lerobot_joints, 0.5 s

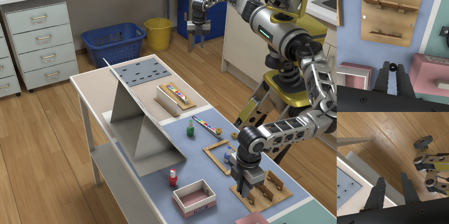R joints 109 94 -104 138 -87 95 -29, 269 -337 127, 0 0 -100, -95 31 0, 30. L joints 63 70 -55 66 -103 95 3, 446 549 87, 0 1 -100, -16 99 1, 15. Torso joints 370. Base. Camera 864 1187 950, -22 -76 -61, -96 28 -1
{"right_j1.pos": 108.7, "right_j2.pos": 94.3, "right_j3.pos": -103.8, "right_j4.pos": 137.6, "right_j5.pos": -87.2, "right_j6.pos": 94.5, "right_j7.pos": -28.5, "right_grip.pos": 27, "left_j1.pos": 63.3, "left_j2.pos": 69.5, "left_j3.pos": -55.3, "left_j4.pos": 66.3, "left_j5.pos": -102.6, "left_j6.pos": 94.6, "left_j7.pos": 2.6, "left_grip.pos": 13, "t1.pos": 370.0, "forward.pos": 0.0, "left.pos": 0.0, "turn_left.pos": 0.0}

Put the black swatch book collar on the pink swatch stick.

{"right_j1.pos": 108.7, "right_j2.pos": 94.3, "right_j3.pos": -103.8, "right_j4.pos": 137.6, "right_j5.pos": -87.2, "right_j6.pos": 94.5, "right_j7.pos": -28.6, "right_grip.pos": 27, "left_j1.pos": 60.5, "left_j2.pos": 69.0, "left_j3.pos": -55.5, "left_j4.pos": 90.5, "left_j5.pos": -100.4, "left_j6.pos": 96.4, "left_j7.pos": 8.8, "left_grip.pos": 0, "t1.pos": 370.0, "forward.pos": 0.0, "left.pos": 0.0, "turn_left.pos": 0.0}
